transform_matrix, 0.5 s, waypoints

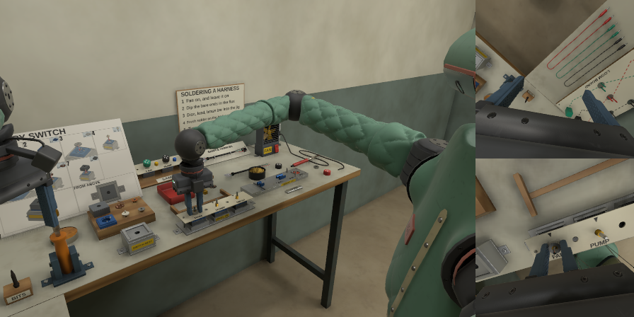R 704 -156 55, 0 0 -100, -67 -75 0, 22. L 754 314 261, 0 0 -100, 0 100 0, 110. Base. Camera 324 563 535, 30 -88 -37, -95 -31 -1
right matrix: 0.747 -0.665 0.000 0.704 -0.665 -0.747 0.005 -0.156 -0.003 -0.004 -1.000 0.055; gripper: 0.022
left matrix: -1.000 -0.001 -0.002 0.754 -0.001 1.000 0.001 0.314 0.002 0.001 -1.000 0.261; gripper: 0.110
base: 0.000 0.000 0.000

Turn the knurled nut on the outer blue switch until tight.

right matrix: -0.255 -0.967 0.001 0.705 -0.967 0.255 0.003 -0.156 -0.003 -0.001 -1.000 0.055; gripper: 0.000
left matrix: -1.000 0.000 -0.002 0.754 0.000 1.000 0.001 0.313 0.002 0.001 -1.000 0.262
